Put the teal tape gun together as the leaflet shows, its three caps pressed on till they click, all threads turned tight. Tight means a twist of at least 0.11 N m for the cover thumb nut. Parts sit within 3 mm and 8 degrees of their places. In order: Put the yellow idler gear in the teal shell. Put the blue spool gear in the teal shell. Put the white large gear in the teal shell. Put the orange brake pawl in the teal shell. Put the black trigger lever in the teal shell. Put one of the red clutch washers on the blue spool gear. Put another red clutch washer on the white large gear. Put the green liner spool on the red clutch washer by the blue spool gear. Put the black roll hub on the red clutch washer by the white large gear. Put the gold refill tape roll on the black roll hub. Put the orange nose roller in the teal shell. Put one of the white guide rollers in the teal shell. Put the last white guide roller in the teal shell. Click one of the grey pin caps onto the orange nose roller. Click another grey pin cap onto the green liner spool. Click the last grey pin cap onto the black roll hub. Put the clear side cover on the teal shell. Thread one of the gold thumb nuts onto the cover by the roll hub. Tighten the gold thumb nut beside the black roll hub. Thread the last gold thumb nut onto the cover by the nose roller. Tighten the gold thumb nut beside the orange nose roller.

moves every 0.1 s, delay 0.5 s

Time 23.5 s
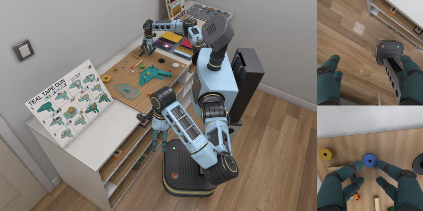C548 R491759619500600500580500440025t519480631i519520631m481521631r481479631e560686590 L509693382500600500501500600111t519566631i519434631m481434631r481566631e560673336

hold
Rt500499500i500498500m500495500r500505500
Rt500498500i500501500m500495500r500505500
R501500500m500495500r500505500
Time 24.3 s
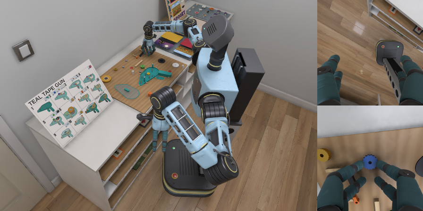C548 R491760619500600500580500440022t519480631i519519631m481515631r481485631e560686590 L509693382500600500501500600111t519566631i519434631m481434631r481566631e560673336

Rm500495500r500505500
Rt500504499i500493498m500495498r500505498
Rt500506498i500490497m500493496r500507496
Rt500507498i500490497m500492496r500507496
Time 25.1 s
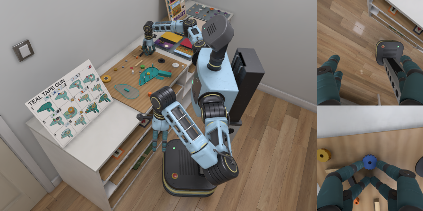C548 R491760619500600500580500440018t519482630i519517630m481506631r481494631e560686590 L509693382500600500501500600111t519566631i519434631m481434631r481566631e560673336

Rt500507498i500490496m500488494r500513494
Ri500488496m500486493r500514493
R500497498t500508497i500487495
R500491496499502500500
R499485489499505500500
R499481480500509500500
R498480467500513500500
R496481456500518500500
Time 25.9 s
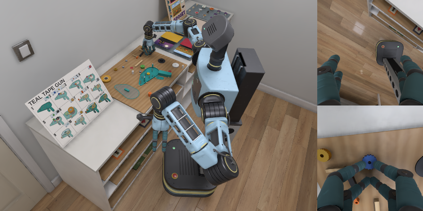C548 R491760619500600500580500440012t518485630i519513630m481506630r481494630e560686590 L509693381500600500501500600111t519566631i519434631m481434631r481566631e560673336

R495484448499522500500
R494486442499525500500
R494489439499526500500
R494492437499527499500
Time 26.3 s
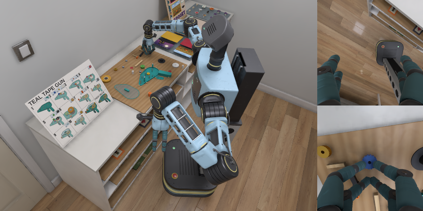C548 R491755615500600500576500435012t518485630i519513630m481506630r481494630e562685590 L509693382500600500501500600111t519566631i519434631m481434631r481566631e560673336

R494494436499527499500
R494496436499527499500
R494498438499526500500
R495499442499525500500
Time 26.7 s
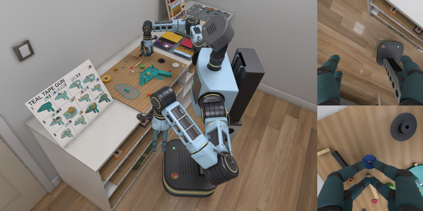C548 R488750598500600500557500418012t518485630i519513630m481506630r481494630e564684591 L509693382500600500501500600111t519566631i519434631m481434631r481566631e560673336

R496501449500522500500
R496502456499518500500
R497503466499514500500
R498503476499510500500
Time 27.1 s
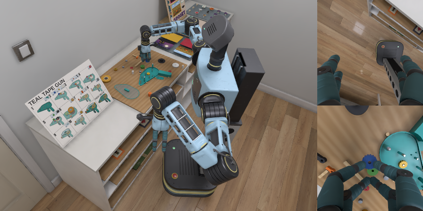C548 R486748577500600500529500404012t518485630i519513630m481506630r481494630e560685590 L509693382500600500501500600111t519566631i519434631m481434631r481566631e560673336

R500503485500506500500
R500502492500503500500
hold
R501500500
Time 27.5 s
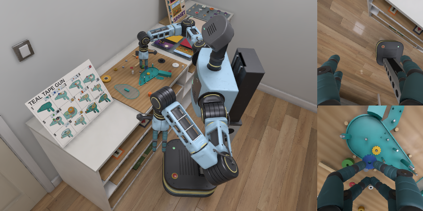C548 R484749560500600500505500400012t518485630i519513630m481506630r481494630e554688589 L509693381500600500501500600111t519566631i519434631m481434631r481566631e560673336

hold
hold
hold
hold
